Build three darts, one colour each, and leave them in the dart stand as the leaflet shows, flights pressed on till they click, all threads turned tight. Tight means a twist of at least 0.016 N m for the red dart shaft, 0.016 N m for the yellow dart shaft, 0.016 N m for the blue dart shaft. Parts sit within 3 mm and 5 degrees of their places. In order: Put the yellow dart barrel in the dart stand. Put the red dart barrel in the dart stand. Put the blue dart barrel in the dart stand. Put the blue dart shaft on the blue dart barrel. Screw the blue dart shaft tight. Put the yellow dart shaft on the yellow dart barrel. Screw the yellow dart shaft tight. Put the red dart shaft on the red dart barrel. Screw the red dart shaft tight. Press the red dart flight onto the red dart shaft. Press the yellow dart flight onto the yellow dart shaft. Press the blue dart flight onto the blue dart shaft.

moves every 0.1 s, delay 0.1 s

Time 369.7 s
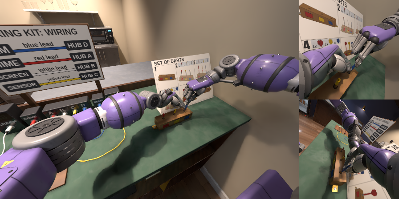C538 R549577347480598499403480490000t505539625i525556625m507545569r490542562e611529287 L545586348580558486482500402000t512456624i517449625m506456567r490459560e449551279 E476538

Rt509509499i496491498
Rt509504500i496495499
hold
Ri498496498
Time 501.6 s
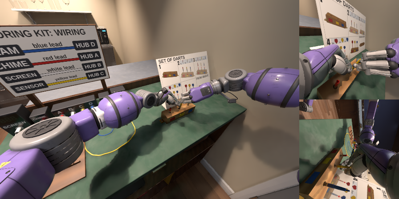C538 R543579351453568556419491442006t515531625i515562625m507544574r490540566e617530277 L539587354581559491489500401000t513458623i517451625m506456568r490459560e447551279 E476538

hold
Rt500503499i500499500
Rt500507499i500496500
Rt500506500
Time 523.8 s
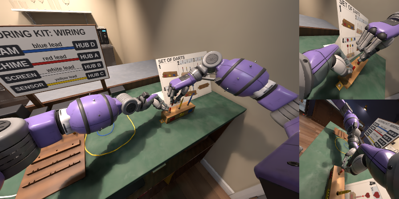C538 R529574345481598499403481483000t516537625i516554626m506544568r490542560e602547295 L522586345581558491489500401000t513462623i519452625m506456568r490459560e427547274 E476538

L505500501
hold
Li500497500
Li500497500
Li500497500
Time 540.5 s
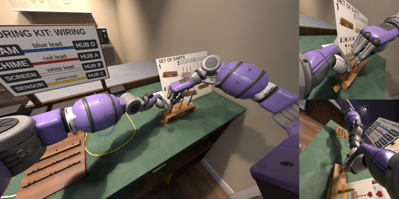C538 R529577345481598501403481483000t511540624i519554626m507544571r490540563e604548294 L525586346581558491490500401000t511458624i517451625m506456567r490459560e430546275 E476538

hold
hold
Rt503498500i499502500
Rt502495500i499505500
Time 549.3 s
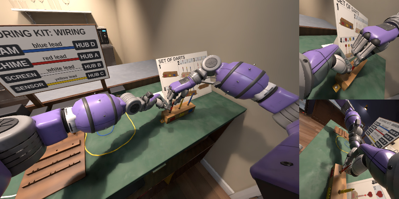C538 R529578345481598501403481483002t512534624i519559625m507544571r490540563e604548294 L525586346581558491490500401000t511458624i517451625m506456567r490459560e430546275 E476538

Rt501500500i498501500m500500502r500500502
Rt502500500m499500503r500500503
Rt503501500i496502500
Rt502504501i499497501
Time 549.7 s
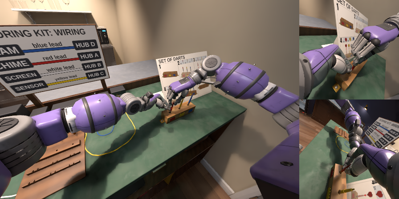C538 R529578345481598501403481483002t514534624i517560625m506544574r490540565e604548294 L525586346581558491490500401000t511458624i517451625m506456567r490459560e430546275 E476538

hold
Rt500505500i500495500
Rt500504500i501493500
Rt500503499i500496499
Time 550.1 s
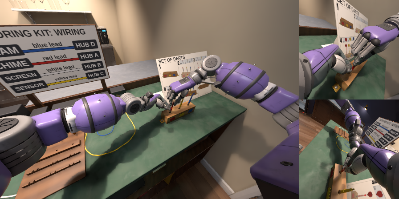C538 R529578345481598501403481483000t515537625i516556626m506544574r490540566e604548294 L525586346581558491490500401000t511458624i517451625m506456567r490459560e430546275 E476538

Rt501507497i501493497m500500498r500500499
Rt501511496i501491496m501500497r500500497
hold
Rt501510497m500500497r500500497
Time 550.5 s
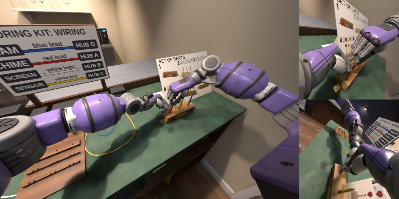C538 R529578345481598501403481483000t515538624i516555625m506544572r490540564e604548294 L525586346581558491490500401000t511458624i517451625m506456567r490459560e430546275 E476538

Rm500500497r500500497
Rm500500497
Rm500500497r500500497
hold
Rm500500497r500501497
hold
Rm500500497r500501498
hold
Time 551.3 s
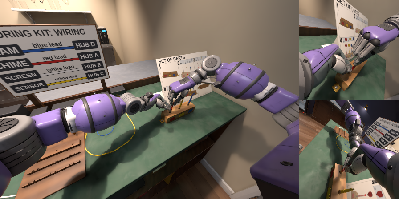C538 R529578345481598501403481483000t515538624i516555625m507544565r490542557e604548294 L525586346581558491490500401000t511458624i517451625m506456567r490459560e430546275 E476538

hold
Rm500501498r500501499
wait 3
Rt501507498i501494498m500500501r500500501
Rt500498500i501503500m500500502r500499502
Rt499495500i501505500m500500503
Rt497497500i503503500r500499502
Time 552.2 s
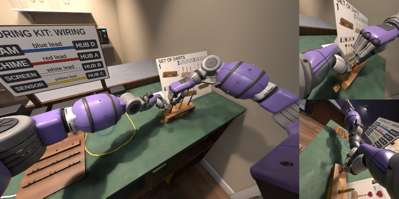C538 R529578345481598501403481483000t515537625i517556625m507545564r490542557e604548294 L525586346581558491490500401000t511458624i517451625m506456567r490459560e430546275 E476538

Rt493500500i505500500m500499502r500500502
Rt491504500i507497500m500499502r500500502
Rt493505500i506496500r500500502
Rt499506500i502495500m500500502
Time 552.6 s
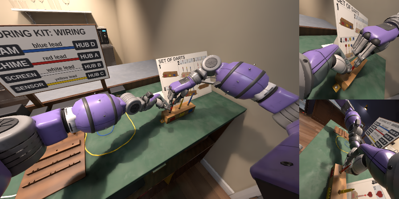C538 R529578345481598501403481483000t506537625i523557625m507544567r490542560e604548294 L525586346581558491490500401000t511458624i517451625m506456567r490459560e430546275 E476538

Rt505508499i497492498r500500501
Rt509509498i495490497
Rt509505499i496494498r500500501
Ri498495499
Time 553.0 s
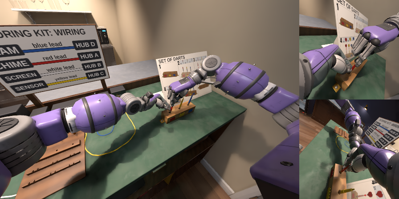C538 R529578345481598501403481483000t508543624i522552625m507544568r490542561e604548294 L525586346581558491490500401000t511458624i517451625m506456567r490459560e430546275 E476538

Rt508504499m500500501
Rt508505498i499494497
Rt508506498i498493497
Rt508507497
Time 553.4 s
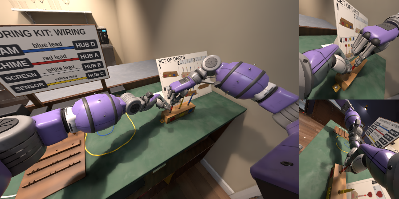C538 R529577345481598501403481483000t510541624i520553626m507544569r490542562e604548294 L525586346581558491490500401000t511458624i517451625m506456567r490459560e430546275 E476538

Ri498492497
Rt507509497
Rt507509497
R501500499t504499500i500501500
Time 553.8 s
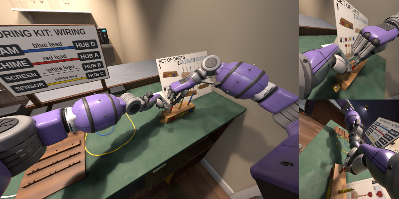C538 R529578345481598501403481483000t512539624i516554626m507544569r490542562e604548294 L525586346581558491490500401000t511458624i517451625m506456567r490459560e430546275 E476538

Rt504496500i500504500
Rt503495500i499505500r500500501
Rt500497500i500504500
Rt494499500i504501500
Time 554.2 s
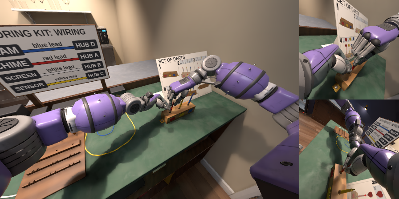C538 R529578344481598501403481483001t516535624i516558626m507544569r490542562e604548294 L525586346581558491490500401000t511458624i517451625m506456567r490459560e430546275 E476538

Rt491503500i508498500
Rt491505500i509495500
Rt496506500i505494499
Rt502507499i499493498
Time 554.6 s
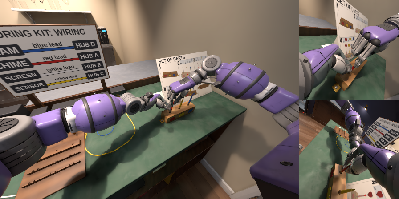C538 R529578345481598501403481483000t506537624i525556626m507544569r490542562e604548294 L525586346581558491490500401000t511458624i517451625m506456567r490459560e430546275 E476538

Rt507509499i495491498
Rt508509499i495491498
Rt508505500i497495499
Rt508505499i498496498
